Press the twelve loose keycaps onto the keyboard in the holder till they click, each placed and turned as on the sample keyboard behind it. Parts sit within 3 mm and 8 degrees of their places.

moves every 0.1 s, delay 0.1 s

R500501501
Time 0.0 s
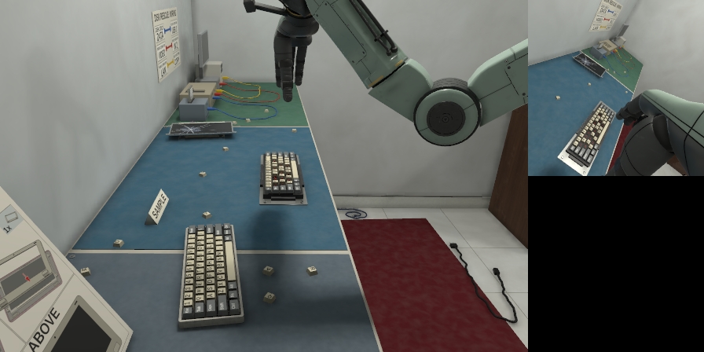C524 R511550482500600500496500600115t519487648i527625649m505626650r484626645e578549425

Rm500498500
Ri497500500m500477498r500488501
Ri495500500m501448482r500451492
Ri494500499m502437455r502431465
Ri495500499m502457451r503444438
Rm502483467r504476447
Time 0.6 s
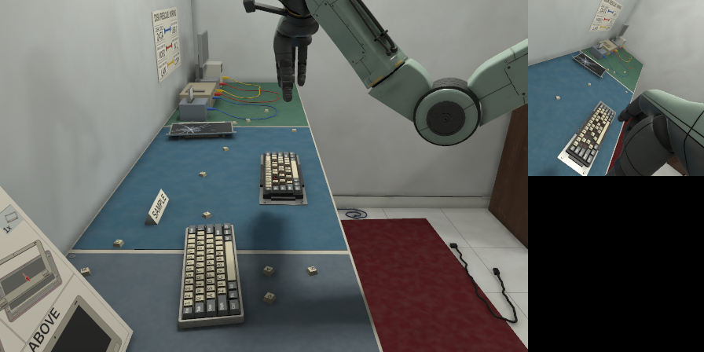C524 R511550482500600500497500600082t519487647i521621650m507556607r486553607e578549425

hold
Rm500498492
Ri500501500m500500494
R500506497500498501500t500503501i500498500
R500515492501496501500t500507501i500494500m500500499
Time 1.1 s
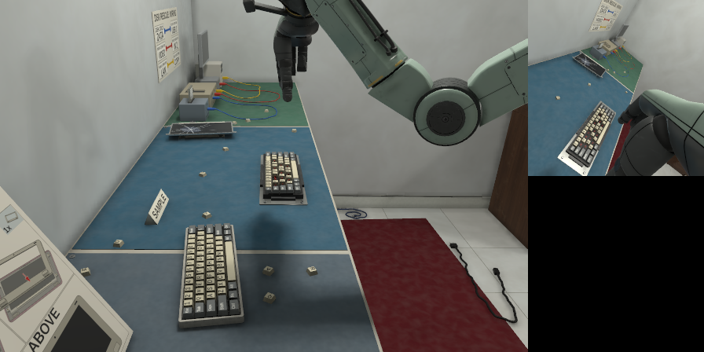C524 R511550482499600501496499600080t520487648i520620650m508553590r487549580e578549425

R499522485503493505500t500510501i500491500
R499525478507490511500t500510500i500491500
R500526474509489514500t500510500i500491500
R500525473510489514500t500510500i500490498
R500524474510489515500t500510500i500490492
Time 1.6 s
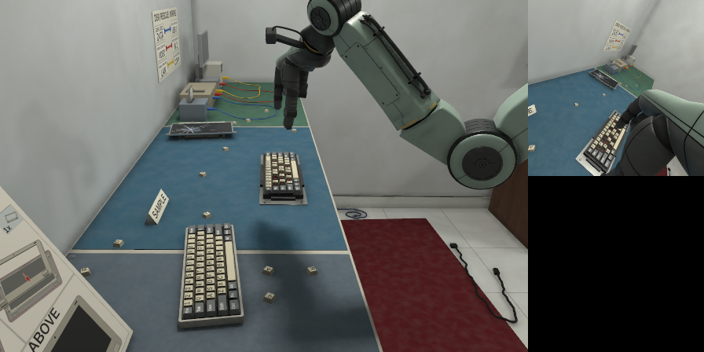C524 R510562471482598510481486597057t520503649i520605650m508552590r487549580e590564416

R500525474510488515500t500509495i501490486
R500529471508486511500t500510488i502491484
R500534466506483505500t501510484i502492489
R499536464505482501500t502507486i502492495
R499536465504482500500t502507492i501495499
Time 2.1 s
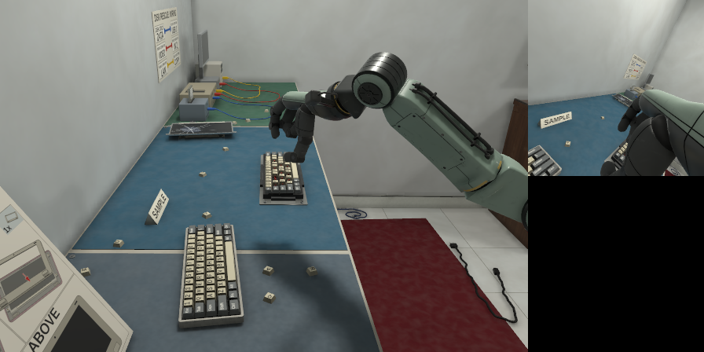C524 R508577452461591517459467585031t521520635i522588631m508552590r487549580e617581403

R500536466503481498500t501508496i500496500
R501537467503481497500t500506500i500499500
R501537469501481496500t500502500i501495498m500500499r500500498
R502537471500482494500i500499500m500500501r500500499
R502536474501484494500t500502499i500499500m500500501
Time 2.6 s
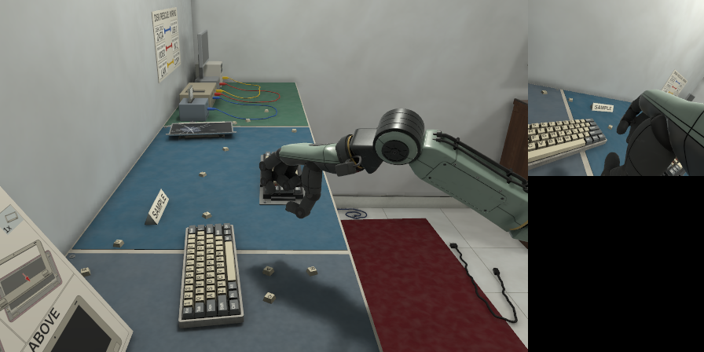C524 R508598427463593509428466561020t522528629i523581630m508552589r487549579e635586398

R501533477502486496500t500504498i500497499m500500499
R501527483501490498500t501511496i502489496m500500496r500500497
R501519490500494499500t500501500i500501501m500501500r500500501
R501511496m500500502
Ri499506502
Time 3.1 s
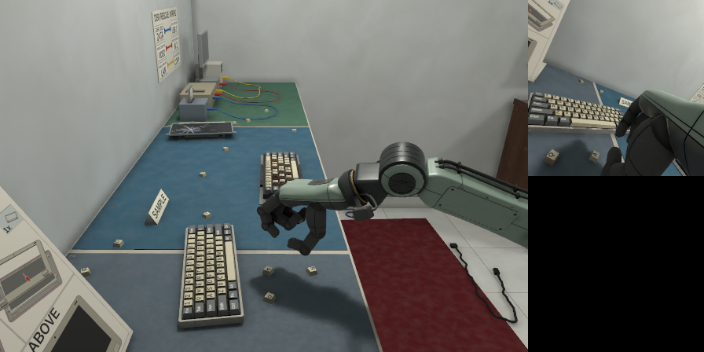C524 R509610419466594506418468548012t523534627i524578629m508553588r487549579e639586396

R500501501500500500500t500499501
hold
hold
R501501505
hold
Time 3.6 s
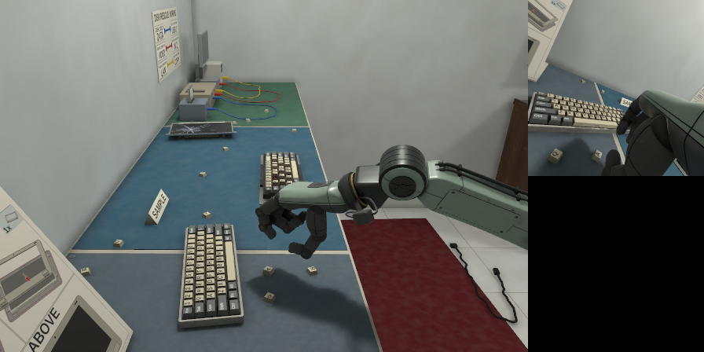C524 R508610419466594506418467548016t522532629i523581630m508552590r487549580e639586396

hold
R500502503
R501502505
hold
R501502503
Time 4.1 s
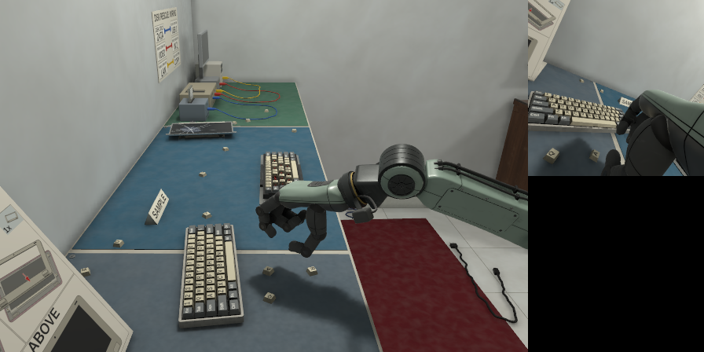C524 R508611420466594506418467548016t522532629i523581630m508552590r487549580e639586396

hold
hold
R494508503499500494500
R487515504498500488500
R484517504497499485500
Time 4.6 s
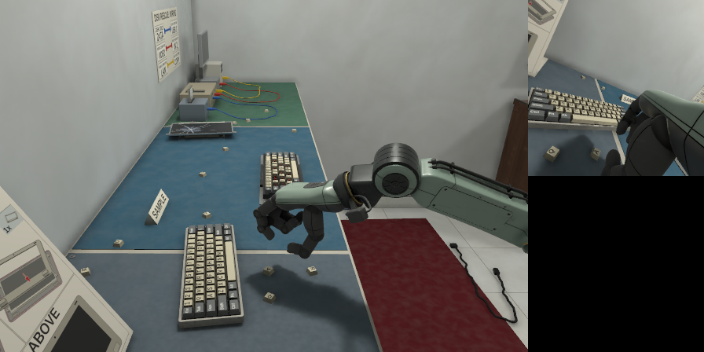C524 R507613420472596505417473548016t522532629i523581630m508552590r487549580e637586397

R486517503497499483500
R490518503497499484500
R493519502497499486500
R497518501498500492500
R500515501
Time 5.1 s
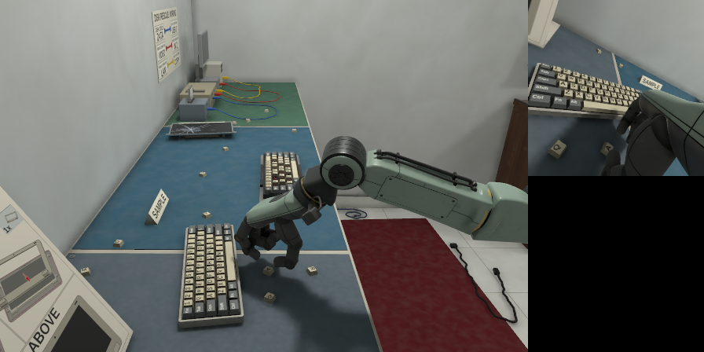C524 R502623421499600500412499547016t522532629i523581630m508552590r487549580e617581401

R501511502
R501507502
hold
hold
hold
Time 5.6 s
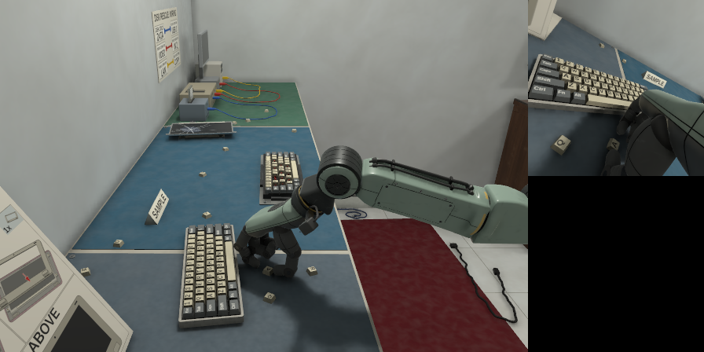C524 R502627421500600500412500548016t522532629i523581630m508552590r487549580e617581401

hold
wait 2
R500501500
R500501499
hold
R501501501
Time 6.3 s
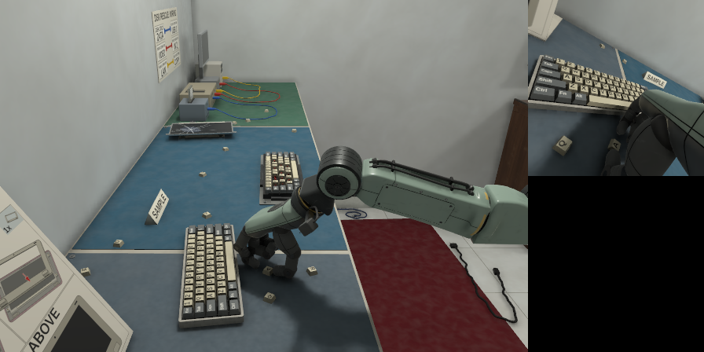C524 R502627420500600500412500548016t522532629i523581630m508552590r487549580e617581400

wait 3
R500502501
R501503501
R501503502
R501503502
R500503502
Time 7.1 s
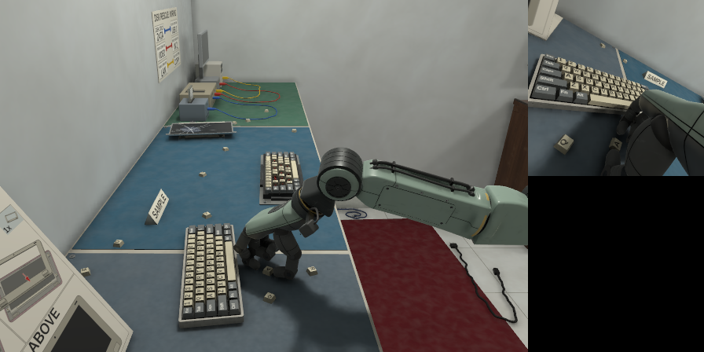C524 R502628420500600500412500548016t522532629i523581630m508552590r487549580e617581400

R500504501
hold
R500501501500500500500
hold
hold
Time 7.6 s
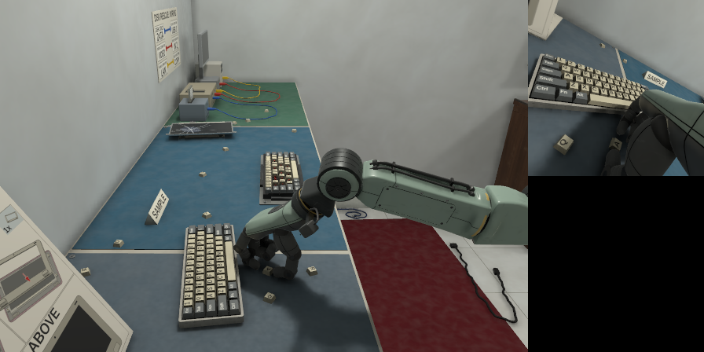C524 R502628420499600500412499548016t522532629i523581630m508552590r487549580e617581400

R501501502
hold
Ri499500501
Rt500501500
R501500501500500499500t500504500i500497501
R502498502500499498500t500505500i501495500
R501498502i501494500
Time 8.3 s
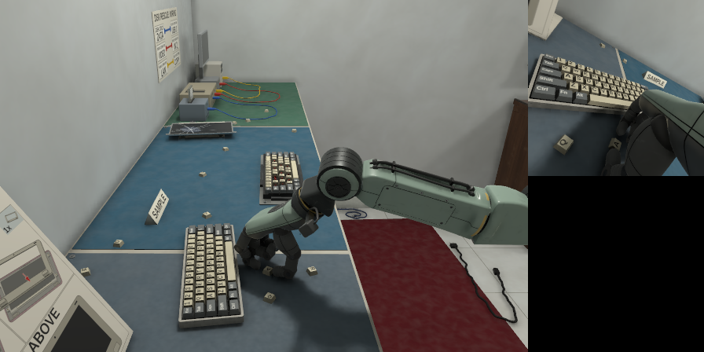C524 R502627420501600500412500547011t522535629i523578631m508552590r487549580e617581400

Ri501494500
Rt500501500i501495500
Rt500502500i501494500
Rt500503500i500494500
Rt500503500i500494500
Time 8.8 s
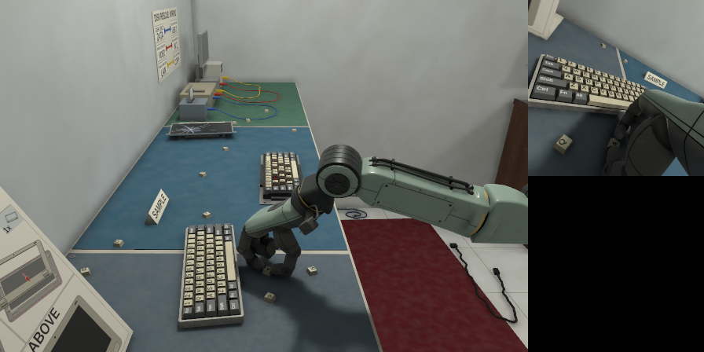C524 R502627420501600500412501547004t522538629i525570631m508552590r487549580e616581400

Rt500504500i501494500
Rt500501498i501498498m500500499r500500499
Rt500503497i501496496m500500497r500500497
Rt501505496i501495496m500500496r500500496
Rm500500496r500500496
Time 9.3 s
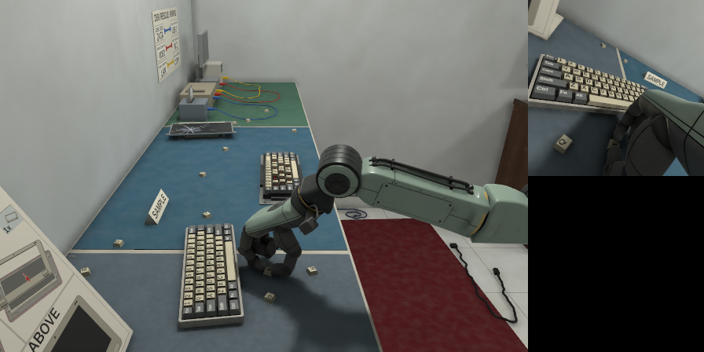C524 R502627420501600500412501547003t522538629i525567631m508552587r487549577e616581400

Rt501507498m500500496r500500497
R501499502m500500496r500500497
R501495502m500500496r500500497
R500489502m500500496r500500497
R500482501m500500496r500501497
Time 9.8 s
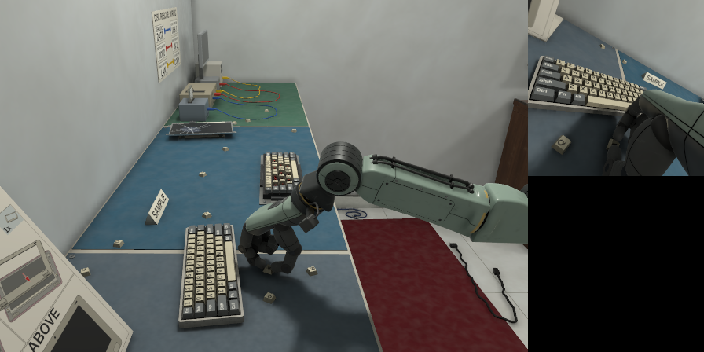C524 R502624420501600500412501547002t523538629i525567631m508553580r487549572e616581401

R500485501m500500497r500501497
R500494502m500501497r500501497
hold
Rr499501498
R501501501
R501495503500501500500
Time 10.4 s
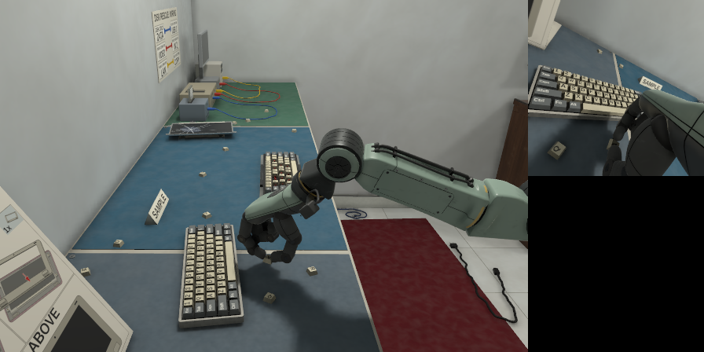C524 R502620420501600500412501547003t523539629i525567631m508554576r486551568e615580401

R500485506500502500500
R501476517501506505500
R503472532502511511500
R505475542504515518500
R506482545506517523500
